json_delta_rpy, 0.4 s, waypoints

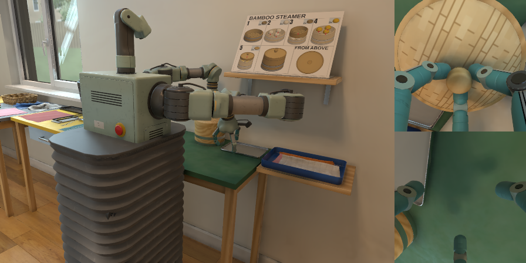R 440 -215 85, 37 6 -93, -91 23 -35, 89, tips 0 -53 147, 45 26 147, -45 26 147. L 637 1 154, -1 1 -100, 51 86 1, 20, tips 0 19 146, 18 -10 146, -13 -7 145. Base. Camera -643 -717 484, 81 51 -28, 54 -84 3

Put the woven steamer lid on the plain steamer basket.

{"right": {"position": {"x": 0.2, "y": 0.1, "z": -0.1}, "rotation": {"roll": -0.1, "pitch": 0.0, "yaw": 0.0}, "grip": 1.00, "thumb": {"thumb_x": 0.0, "thumb_y": -28.3, "thumb_z": 0.1}, "index": {"index_x": 25.4, "index_y": 14.6, "index_z": 0.3}, "middle": {"middle_x": -25.6, "middle_y": 15.1, "middle_z": 0.2}}, "left": {"position": {"x": 0.0, "y": 0.4, "z": -1.3}, "rotation": {"roll": 0.1, "pitch": 0.0, "yaw": 0.0}, "grip": 0.42, "thumb": {"thumb_x": 0.0, "thumb_y": 21.6, "thumb_z": -0.2}, "index": {"index_x": 18.8, "index_y": -10.5, "index_z": -0.2}, "middle": {"middle_x": -23.5, "middle_y": -13.9, "middle_z": 0.2}}, "base": {"forward": 0.0, "left": 0.1, "turn_left": 0.0}}
